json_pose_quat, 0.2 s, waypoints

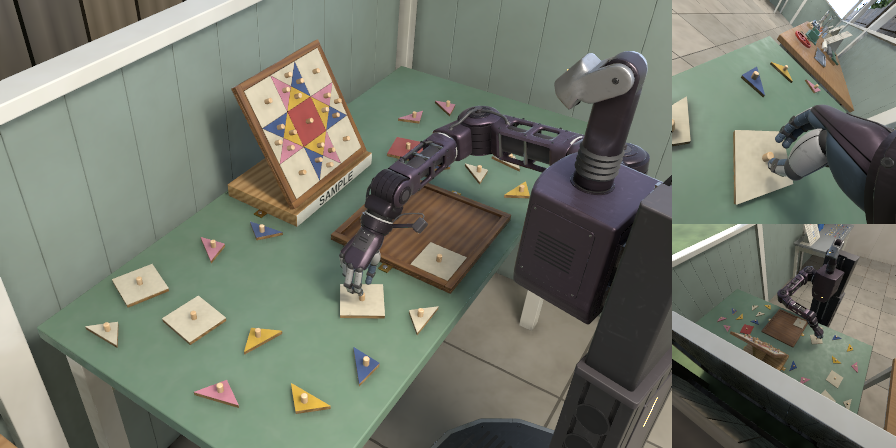R 368 181 51, 0 -1 -100, -9 100 -1, 22, tips 13 22 104, 20 56 105, 6 57 105, -8 34 55, -18 32 50. Base. Camera -301 928 1011, 55 -55 -63, -70 -71 1
{"arm": {"position": [0.368, 0.181, 0.051], "rotation": [0.002, 0.047, -0.999, 0.003], "gripper": 0.022, "thumb": [0.013, 0.022, 0.104], "index": [0.020, 0.056, 0.105], "middle": [0.006, 0.057, 0.105], "ring": [-0.008, 0.034, 0.055], "little": [-0.018, 0.032, 0.050]}, "base": [0.000, 0.000, 0.000]}

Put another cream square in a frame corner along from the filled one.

{"arm": {"position": [0.368, 0.182, 0.046], "rotation": [0.000, 0.046, -0.999, 0.001], "thumb": [0.013, 0.021, 0.105]}}
